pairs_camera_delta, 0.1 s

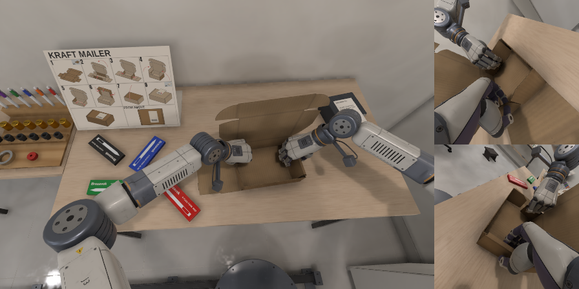R 272 61 749, 10 45 89, -98 18 2, 21, tips 15 29 124, 21 64 125, 4 65 125, -13 66 121, -28 62 109. L 74 58 755, -1 23 97, -99 11 -4, 0, tips 18 -36 106, 20 -49 107, 6 -45 63, -10 -43 56, -22 -42 51. Base. Camera 728, -2 -47 -88

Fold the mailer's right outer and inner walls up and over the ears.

R: position x=+2 y=-1 z=+2 rotation rx=-0.1 ry=+0.0 rz=+0.0 grip=-21 thumb thumb_x=+2 thumb_y=+22 thumb_z=-7 index index_x=+0 index_y=-12 index_z=-4 middle middle_x=+0 middle_y=-5 middle_z=-2 ring ring_x=+0 ring_y=-2 ring_z=+0 little little_x=+0 little_y=+0 little_z=+0 | L: position x=-1 y=+3 z=+6 rotation rx=-0.4 ry=-0.2 rz=+0.1 thumb thumb_x=+1 thumb_y=-20 thumb_z=-14 index index_x=+4 index_y=+17 index_z=-13 middle middle_x=+0 middle_y=+0 middle_z=+0 ring ring_x=+0 ring_y=+1 ring_z=+0 little little_x=+0 little_y=+0 little_z=+0 | base forward=+0 left=+0 turn_left=+0.0
